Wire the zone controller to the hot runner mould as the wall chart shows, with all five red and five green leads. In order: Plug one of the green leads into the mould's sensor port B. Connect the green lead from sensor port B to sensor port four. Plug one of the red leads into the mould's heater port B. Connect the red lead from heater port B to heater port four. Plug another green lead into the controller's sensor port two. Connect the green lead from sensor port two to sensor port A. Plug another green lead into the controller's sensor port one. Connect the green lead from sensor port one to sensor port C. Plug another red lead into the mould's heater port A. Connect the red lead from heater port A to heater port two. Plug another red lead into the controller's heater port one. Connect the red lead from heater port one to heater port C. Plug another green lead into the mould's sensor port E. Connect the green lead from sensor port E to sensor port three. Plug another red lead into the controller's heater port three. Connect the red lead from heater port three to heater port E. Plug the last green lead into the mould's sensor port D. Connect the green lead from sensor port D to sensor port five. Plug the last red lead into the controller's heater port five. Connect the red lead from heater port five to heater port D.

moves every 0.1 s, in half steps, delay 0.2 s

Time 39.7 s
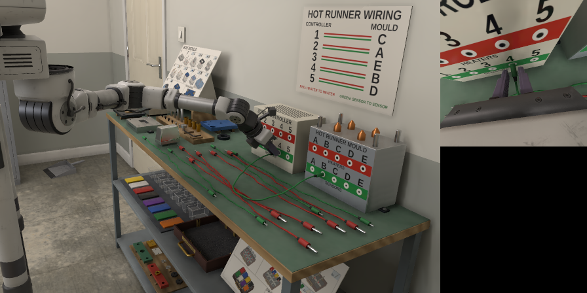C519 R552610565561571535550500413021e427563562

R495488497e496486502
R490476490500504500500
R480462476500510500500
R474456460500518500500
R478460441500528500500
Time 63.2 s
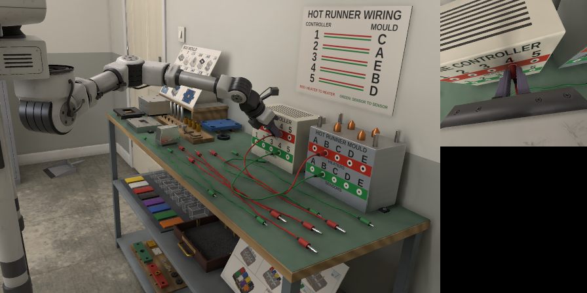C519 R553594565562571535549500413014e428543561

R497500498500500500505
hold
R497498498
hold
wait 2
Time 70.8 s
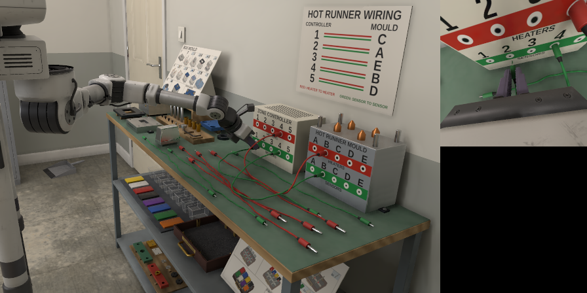C519 R536611583562570535549500413011e410559567

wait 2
R504498505500498500500
R509496508500496500500
R512496508500496500500
R512498508
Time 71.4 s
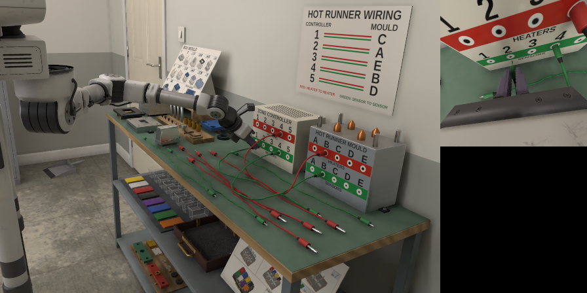C519 R537611584562570536550500414011e411559567

R512498508
R513500509
R518500510
R518500510
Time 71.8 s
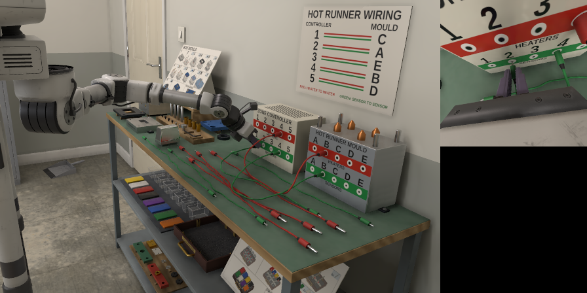C519 R539611585561570536551500414011e413559566

R516500511
R520500514502500497500
hold
hold
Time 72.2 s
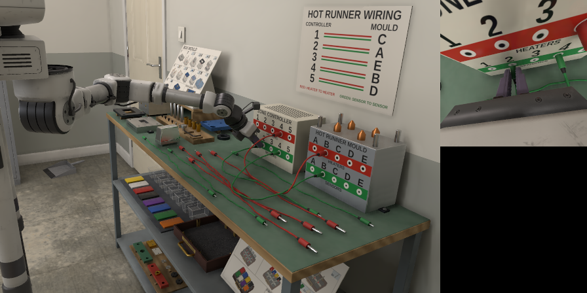C519 R541611586561571536551500414011e415559566

R502500501
R494500498
hold
hold
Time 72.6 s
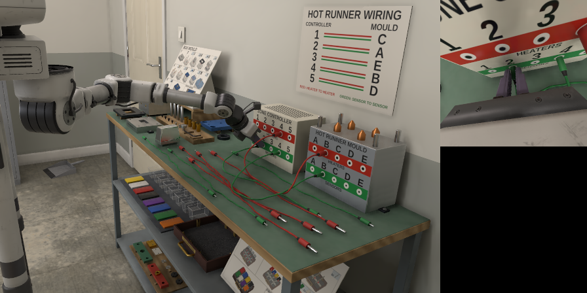C519 R542611586562570537551500414011e415559566

R495500497
hold
hold
R494500498499500502510
R494500498499500502507
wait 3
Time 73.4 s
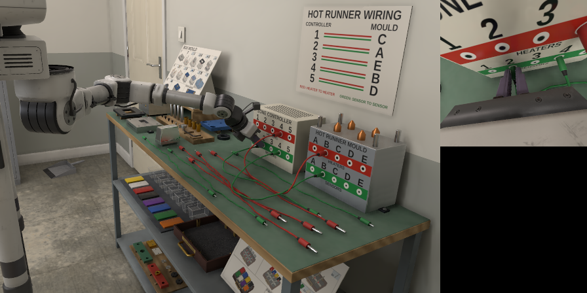C519 R542611586562569537551500414011e415560566

hold
R501500498500500500500
hold
hold
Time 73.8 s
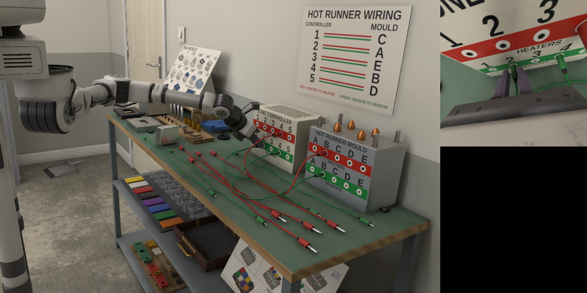C519 R541611586562570537551500414018e414559566

hold
R497490498
R492476494500502500500
R484454484500506500500
